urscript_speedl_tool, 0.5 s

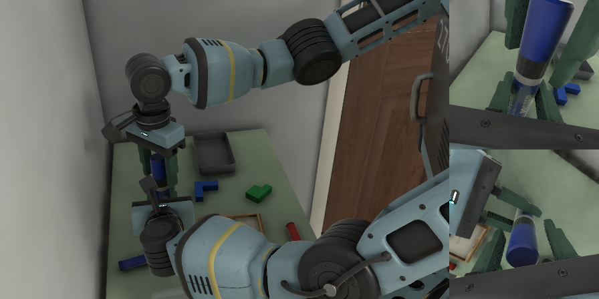R -131 536 694, 2 100 -1, -80 2 60, 55. L -132 588 699, -15 25 96, 99 0 16, 30. Base. Camera 1405, 0 57 82, 100 1 0

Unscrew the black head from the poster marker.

speedl(in_tool([-0.001, -0.001, 0.006, -0.01, 0.00, 0.02]), a=5) # right
rq_move(126) # right
speedl(in_tool([0.000, 0.000, 0.000, 0.00, 0.00, 0.00]), a=5) # left
rq_move(255) # left
set_base([0.000, 0.000, 0.000])
